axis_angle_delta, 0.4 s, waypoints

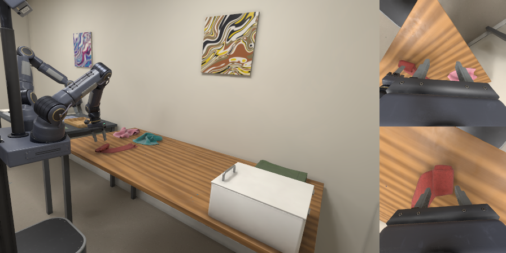R 408 -47 84, 12 -21 -97, -49 84 -24, 61. L 421 263 212, 18 -18 -97, 70 71 0, 66. Base. Camera -351 -1351 550, 79 57 -23, 60 -80 8

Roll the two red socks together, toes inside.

right position: -0.8 1.8 -2.5; rotation: -0.87 -0.48 0.01 6.7; gripper: 6.4
left position: 0.0 0.0 0.0; rotation: 0.28 0.16 0.95 0.1
base: 0.0 0.0 0.0
